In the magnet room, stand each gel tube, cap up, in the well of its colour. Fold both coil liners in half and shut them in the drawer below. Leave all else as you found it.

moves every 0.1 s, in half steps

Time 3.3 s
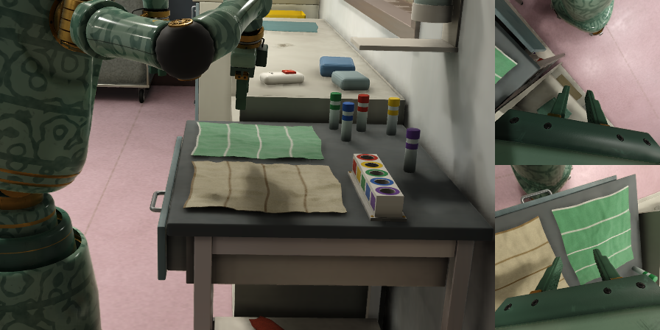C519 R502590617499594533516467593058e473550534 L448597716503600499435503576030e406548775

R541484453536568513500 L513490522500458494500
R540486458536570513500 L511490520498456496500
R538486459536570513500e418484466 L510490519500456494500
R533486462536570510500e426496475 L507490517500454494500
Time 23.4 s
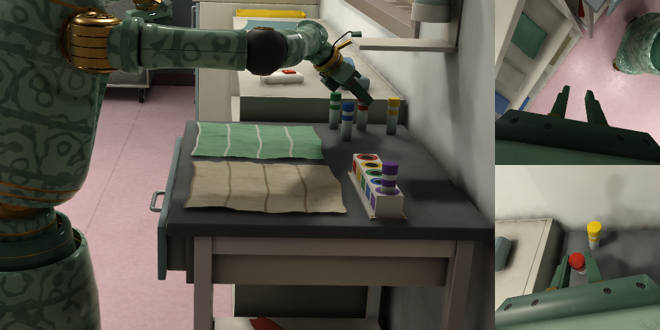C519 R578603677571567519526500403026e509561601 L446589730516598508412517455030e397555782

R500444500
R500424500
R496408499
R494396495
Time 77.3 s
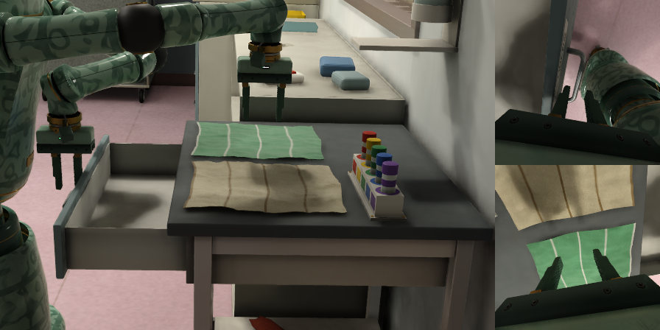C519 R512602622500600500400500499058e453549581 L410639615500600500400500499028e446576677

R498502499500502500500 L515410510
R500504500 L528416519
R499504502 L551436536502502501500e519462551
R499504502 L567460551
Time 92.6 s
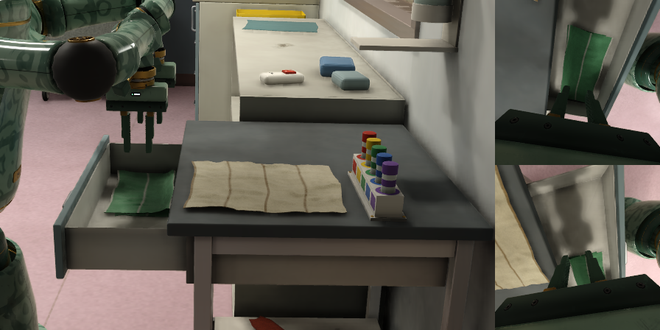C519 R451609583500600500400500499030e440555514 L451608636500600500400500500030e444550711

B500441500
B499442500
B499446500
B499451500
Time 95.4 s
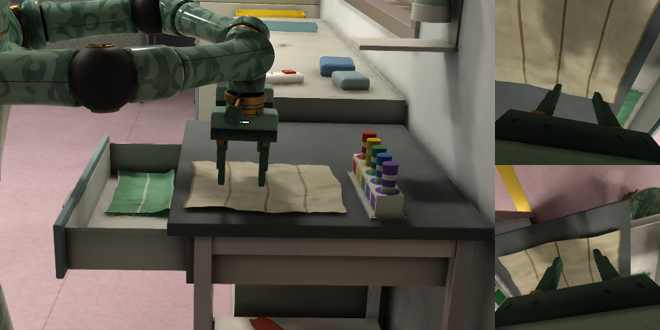C519 R500610547499600500400499502058e450554495 L501610599499600500400499502058e451550650

R564500503 L567500500
R546502502 L547500498
R524500503 L527500500
R510498501 L511500499
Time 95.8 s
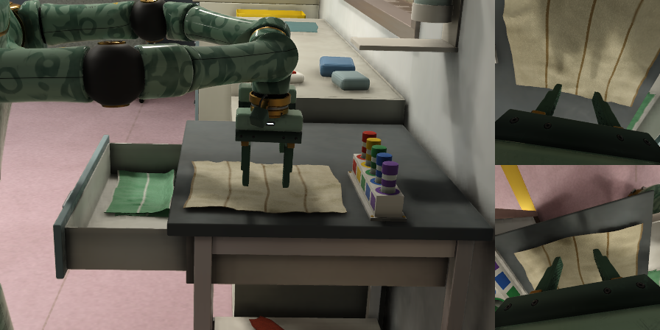C519 R511611547500600500400500503058e452554505 L513611599500600500400500503058e452552639

R504498501
hold
hold
L500498500
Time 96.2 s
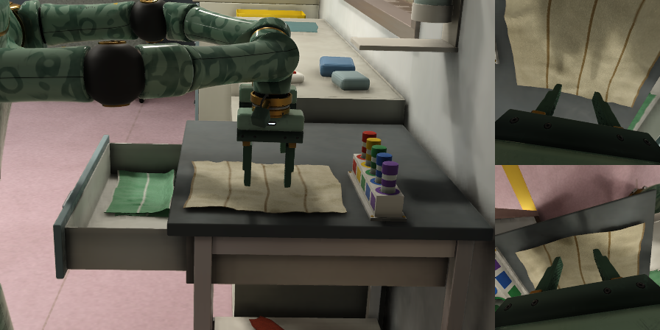C519 R511611547500600500400500503058e452554505 L513611599500600500400500503058e452552638

R498498499
hold
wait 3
R499496502
hold
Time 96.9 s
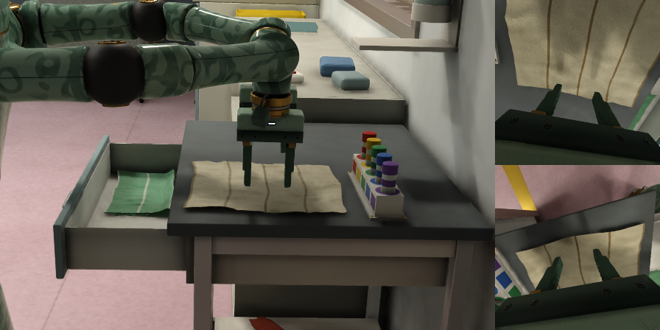C519 R511611547500600500400500503058e452554505 L513611599500600500400500503058e452552638

L497496500
hold
hold
R497502500 L500502500
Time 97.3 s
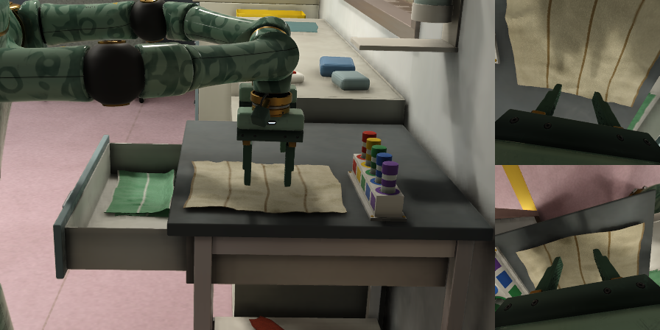C519 R511611547500600500400500503058e452554505 L513611599500600500400500503058e452552638

R497508500 L497508500
R497516497 L494516500
R497526497 L493524502
R495532496500498500500 L493530502500498500500
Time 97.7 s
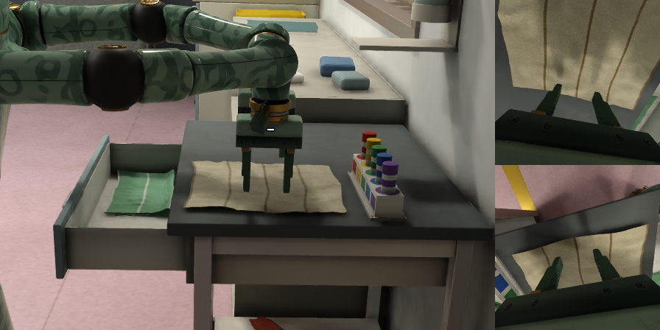C519 R511614547500600500400500503058e452556504 L512614599500600500400500503058e452554640

R495534496 L493534502
R495528496 L493528502500498500500
R496520499 L493518502
R498512499 L497510500
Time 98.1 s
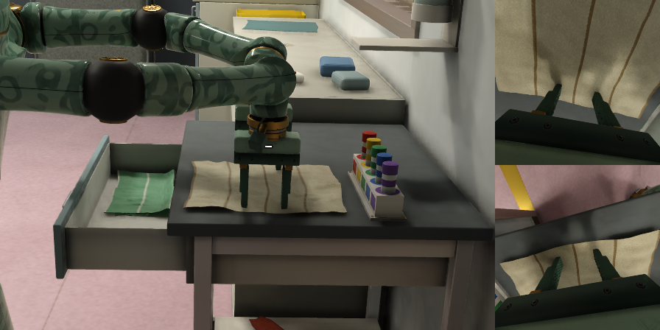C519 R510621546500600500400500502058e452560503 L511620600500600500400500501058e452557641

R498508499 L500506500
R498508499 L500508500
L500508500500500500497
L499508502500500500509
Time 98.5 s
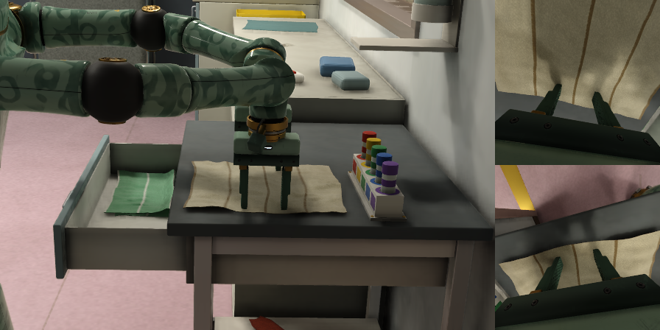C519 R510621546501600500400501502058e452560503 L511621600501600500400501501056e452558641

hold
hold
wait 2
R498508499499498502490 L500506500502500501490
R498506499499498502490 L500506500502500501490
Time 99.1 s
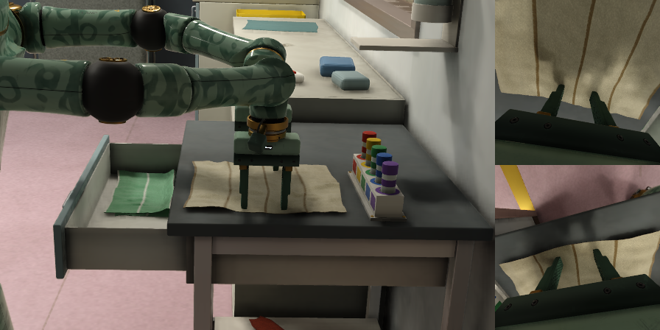C519 R510621546500600500400500501058e452560504 L511621600500600500400500501047e452558641

R498506499500500500490 L500506500500500500490
L497506500499500502490
L497506500499500502490
R500508500500500500490 L500506500500500500490
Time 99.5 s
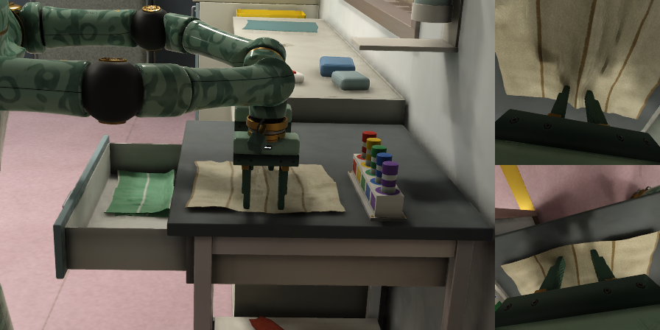C519 R510621546500600500400500501048e452560503 L511621600501600500400501501028e452558641

R500508500500500500490 L500506500502500501490
R500506500500500500490 L500506500502500501490
R501506498500500500490 L500506500500500500490
R501508498500500500490
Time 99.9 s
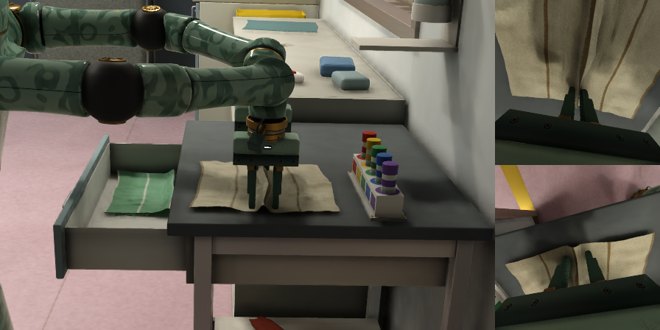C519 R510621546500600500400500501023e452560503 L511621600501600500400501501010e452558641

R500506500500500500490 L499508502499500502497
R500506500500500500490
R501508498500500500490 L500506500502500501504
R501508498500500500495
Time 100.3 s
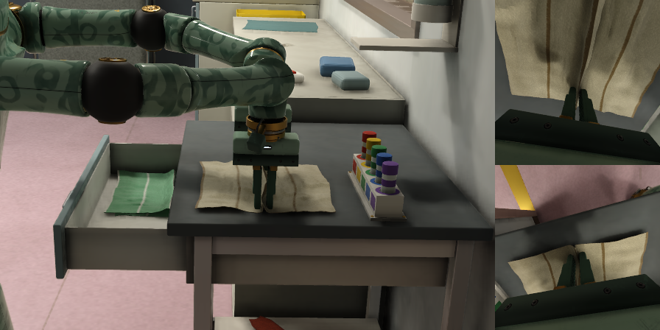C519 R510621546500600500400500501008e452560503 L511621600500600500400500501008e452558641

hold
R500500500 L500500500
hold
hold
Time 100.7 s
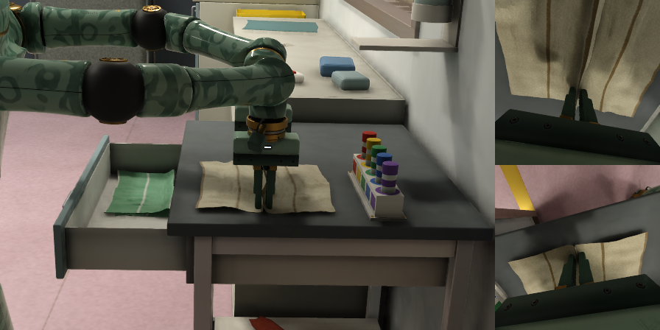C519 R510621546500600500400500501007e452560503 L511621600500600500400500501008e452557641

hold
hold
R500500500500500500493 L500500500500500500492
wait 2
R500500500 L500500500
hold
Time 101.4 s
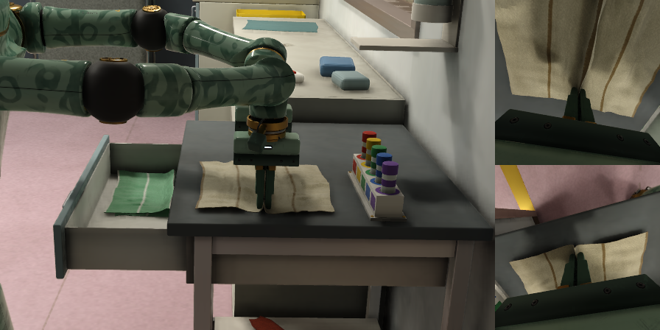C519 R510621546500600500400500501002e452560503 L511621600500600500400500501002e452557641

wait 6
R500502500
hold
hold
R500498500 L500498500
R498490499 L500490500
R497472500 L497470500
R494450500 L492450501
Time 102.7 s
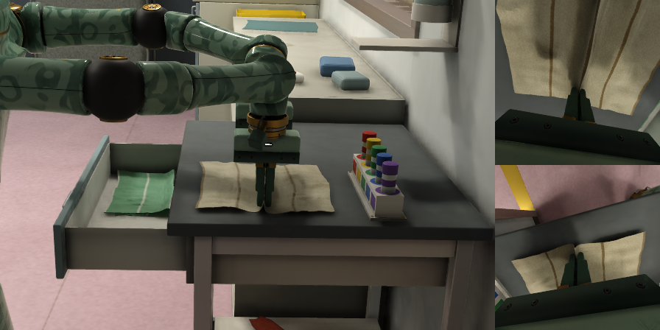C519 R510619546500600500400500501002e452559503 L511618600500600500400500501002e452556641

R487426499 L486426501
R479410503500498500500 L479410503
R461410506 L461412506500498500500
R441422510 L440424511
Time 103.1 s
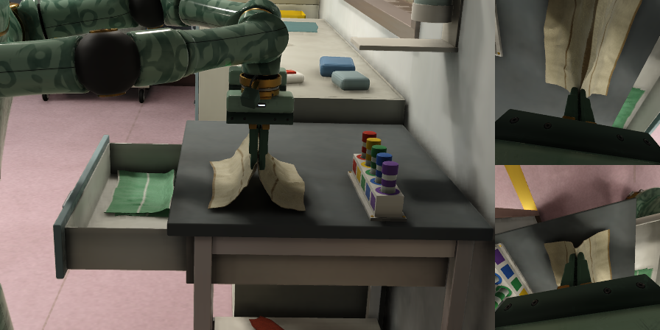C519 R505601547501600500400501501002e450548499 L506600600501600500400501501002e450545647

R419442514 L419442517
R404464520 L404464520
R395478520500498503500 L394478522
R392486520 L391486522500498503500
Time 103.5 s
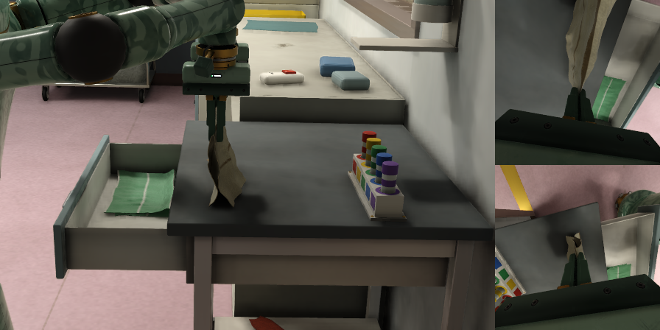C519 R486592551501600500400501500002e447543490 L486591604501600500400501500002e445537663

R392494520 L392494520
R392502520 L394502519
R396514516499500502500 L396514516
R397528512 L396528513
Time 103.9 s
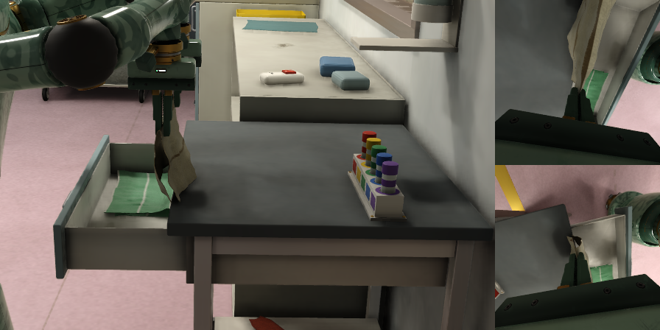C519 R463592555501600500400501500002e445544486 L463591608501600500400501500002e439538676

R401542507 L401542507
R405554502 L405552502
R411562499 L409560501499500502500
R416564499 L414564502
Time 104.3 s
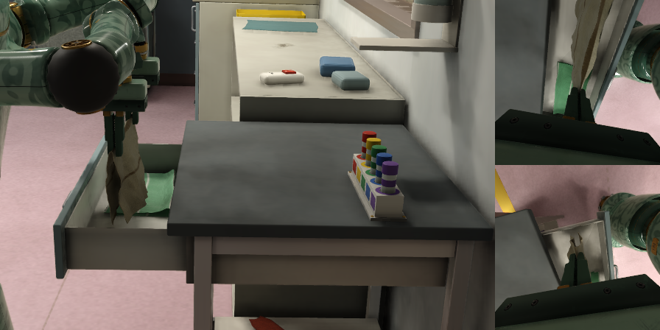C519 R442603556501600500400501500002e446553484 L442602609501600500400501500002e438544681

R431566501 L428566501
R448570499 L448570499
R476570500 L474570499
R503566500 L500566500
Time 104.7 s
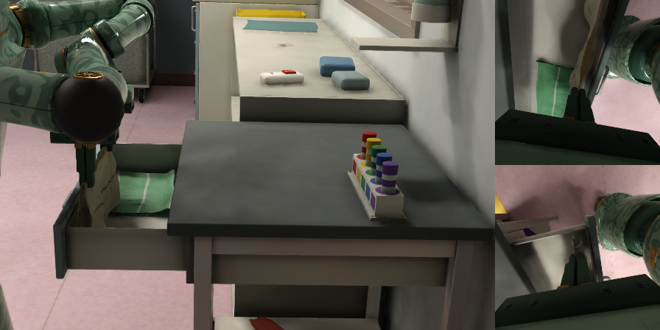C519 R432618556500600500400500500002e447563486 L431617609500600500400500500002e440554680

R526558501 L526558501
R543548500 L543550500
R550542501 L551544499
R554540502 L555540500
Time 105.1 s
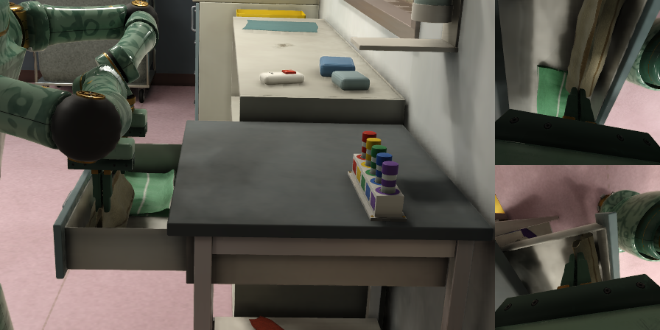C519 R440629556500600500400500500002e446569485 L440628609500600500400500500002e440560680

R555540500 L555540500
R552540501 L552540501
R545536500 L545536500
R537530500 L537532500
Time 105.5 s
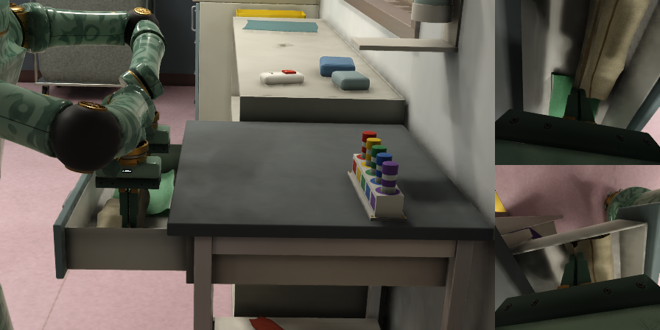C519 R451637556500600500400500500002e445572485 L451637609500600500400500499002e441564678

R523520501 L521522500
R513510501 L511510499
hold
L500500500
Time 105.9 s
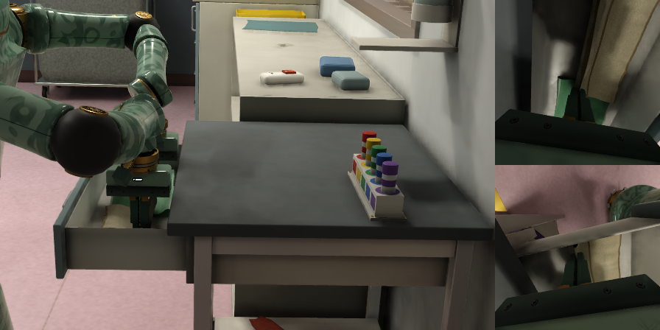C519 R455640556500600500400500500002e445574486 L454640609500600500400500499002e441565677

hold
hold
R497500500500500500528 L499498502500500500528
hold
hold
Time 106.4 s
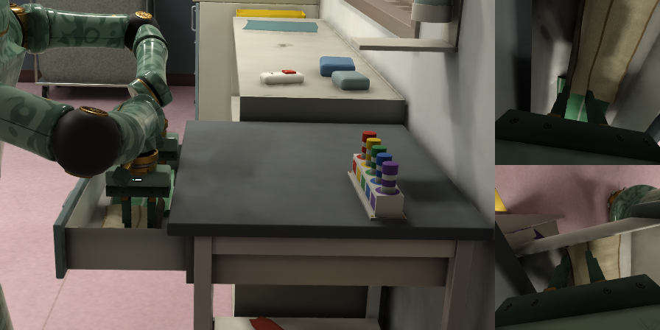C519 R454640556500600500400500500030e445574486 L454640609500600500400500500030e441565678

R500498500 L498500499
hold
R500496500 L498496499
R497490500 L498490499
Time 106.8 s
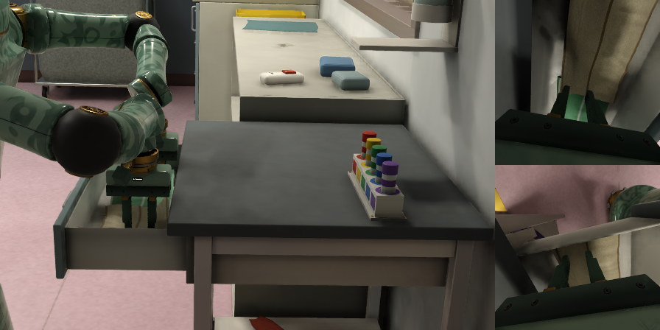C519 R455640556500600500400500500030e445574486 L454639609500600500400500499030e441565677

R497474500 L497474500
R496458499 L496456502
R493436499 L494436500
R490418499e504448495 L492420501
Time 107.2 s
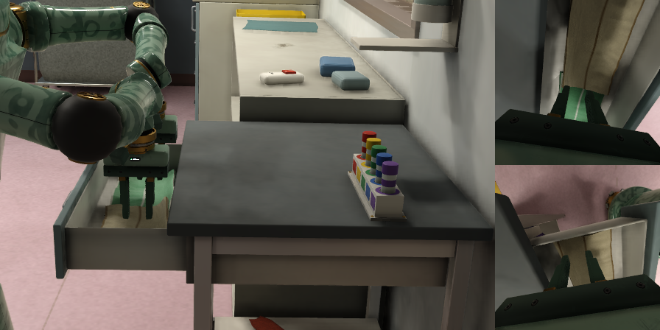C519 R454629556500600500400500500030e446569485 L453628609500600500400500499030e441560679

R490414499e503444497 L490414499
R490414499 L490414499
R492430501 L493430499
R494450500 L494448500
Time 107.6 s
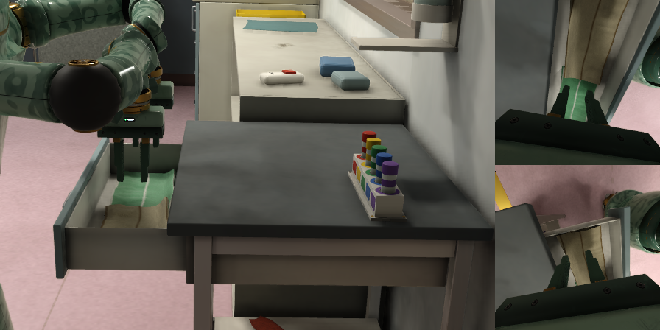C519 R452612556500600500400500500030e446558484 L452611609501600500400501500030e439550680

R497472500 L497470500
R497486500 L497486500
hold
R500498500
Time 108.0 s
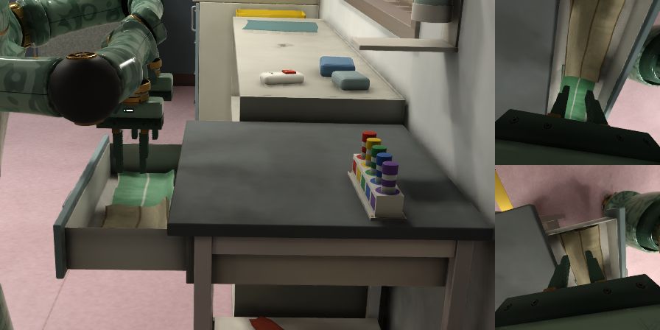C519 R452609556500600500400500500030e446555484 L451609609500600500400500500030e439547680

hold
hold
L497500497
R500498497 L493502496
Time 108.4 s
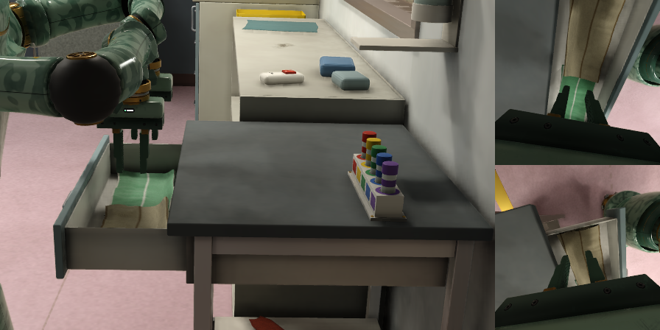C519 R452609556500600500400500500030e446555484 L451609609500600500400500500030e439547680

R500496494 L479504490500500503500
R501494490 L462510483501500508500
R504490483 L444516473501500511500
R507486474 L429520465499500513500
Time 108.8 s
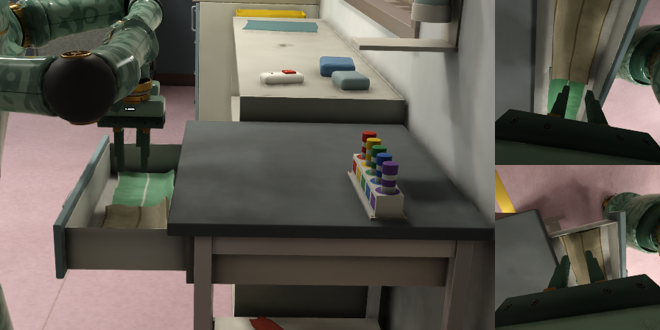C519 R453608553500600500400500500030e445554482 L442612604494600500400494500030e441550677

R508482467 L418522460499500513500
R510478461 L412524458500500516500
R511476454 L412524458498500517500
R514476451 L411526460498500517500
